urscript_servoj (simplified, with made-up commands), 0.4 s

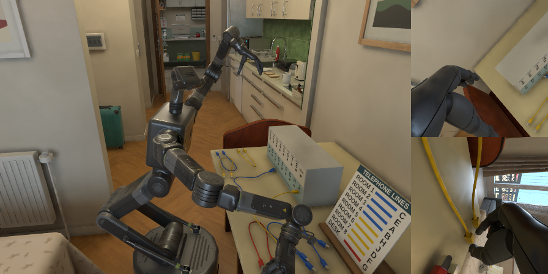R joints 96 52 -102 54 48 -107 59, 469 -618 816, -71 -19 -68, 26 -97 0, 10, tips 15 29 125, 15 64 126, 6 44 74, -10 40 66, -21 39 60. L joints 155 52 -83 88 101 -112 38, 400 297 1266, 0 0 -100, -100 0 0, 96, tips 15 12 123, 21 -106 124, 4 -106 125, -13 -107 122, -28 -104 102. Torso joints 180. Base. Camera 389 -1231 1557, -14 90 -40, 99 15 -2
right: servoj([1.6681, 0.9110, -1.7799, 0.9445, 0.8383, -1.8595, 1.0227])
right: rq_move(230)
right: set_thumb([0.015, 0.029, 0.125])
right: set_index([0.015, 0.064, 0.126])
right: set_middle([0.006, 0.044, 0.074])
right: set_ring([-0.010, 0.040, 0.066])
right: set_little([-0.021, 0.039, 0.060])
left: servoj([2.7029, 0.9130, -1.4410, 1.5305, 1.7626, -1.9563, 0.6682])
left: rq_move(0)
left: set_thumb([0.015, 0.012, 0.123])
left: set_index([0.021, -0.106, 0.124])
left: set_middle([0.004, -0.106, 0.125])
left: set_ring([-0.013, -0.107, 0.122])
left: set_little([-0.028, -0.104, 0.102])
set_torso([0.180])
set_base([0.000, 0.000, 0.0000])

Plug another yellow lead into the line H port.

right: servoj([1.6372, 0.8821, -1.7874, 0.9021, 0.8314, -1.8440, 1.0096])
right: set_ring([-0.010, 0.040, 0.065])
set_base([0.000, 0.000, 0.0001])
